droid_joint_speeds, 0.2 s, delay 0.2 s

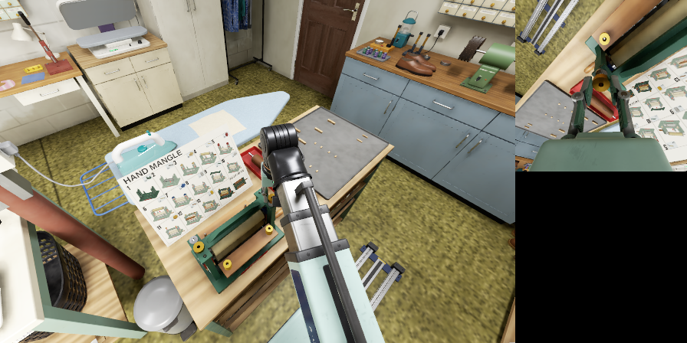R joints -65 109 45 45 0 -109 -167, 267 471 234, 0 0 -100, -80 61 0, 29. Torso joints 642. Base. Head 50 50. Camera 4 229 778, 41 49 -77, 77 -64 0

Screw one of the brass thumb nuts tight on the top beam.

[0.00, -0.04, -0.005, -0.005, 0.00, 0.04, 0.00, 0.78, 0.000, 0.000, 0.000, 0.00, 0.00, 0.00]
